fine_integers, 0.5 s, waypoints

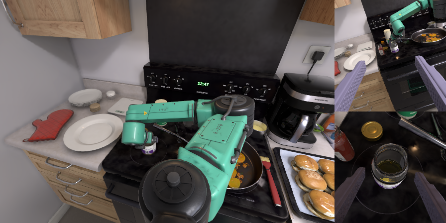R 238 -572 1014, 6 -65 -75, -100 -9 0, 80. L 423 83 1297, -27 -95 -18, -94 30 -15, 80. Camera 66 -88 1512, 13 -82 -56, -99 -16 0
23766,-57241,101371,18934,-17353,7088,8000,42284,8285,129700,10140,-15774,10313,8000

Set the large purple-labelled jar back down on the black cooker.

23361,-53983,107070,18923,-17359,7048,8000,42301,8272,129707,10144,-15778,10325,8000
